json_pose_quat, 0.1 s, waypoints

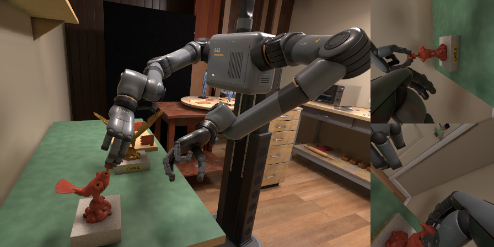R 683 146 212, 34 -13 -93, 35 94 -1, 12, tips 18 31 123, 25 60 125, 6 60 124, -14 43 56. L 530 270 179, 44 63 -64, -82 57 0, 58, tips 17 -10 123, 27 -84 125, 6 -84 125, -13 -40 67. Base. Camera 847 660 476, -59 -76 -29, -80 59 7
{"right": {"position": [0.683, 0.146, 0.212], "rotation": [0.181, 0.172, 0.968, -0.037], "gripper": 0.012, "thumb": [0.018, 0.031, 0.123], "index": [0.025, 0.060, 0.125], "middle": [0.006, 0.060, 0.124], "ring": [-0.014, 0.043, 0.056]}, "left": {"position": [0.530, 0.270, 0.179], "rotation": [0.377, -0.419, 0.802, 0.199], "gripper": 0.058, "thumb": [0.017, -0.010, 0.123], "index": [0.027, -0.084, 0.125], "middle": [0.006, -0.084, 0.125], "ring": [-0.013, -0.040, 0.067]}, "base": [0.000, 0.000, 0.000]}

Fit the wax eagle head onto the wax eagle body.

{"right": {"position": [0.687, 0.145, 0.204], "gripper": 0.000, "thumb": [0.019, 0.043, 0.119], "index": [0.024, 0.052, 0.122], "middle": [0.006, 0.054, 0.121], "ring": [-0.013, 0.042, 0.056]}, "left": {"position": [0.531, 0.269, 0.179], "rotation": [0.376, -0.419, 0.802, 0.198], "middle": [0.006, -0.085, 0.125]}}
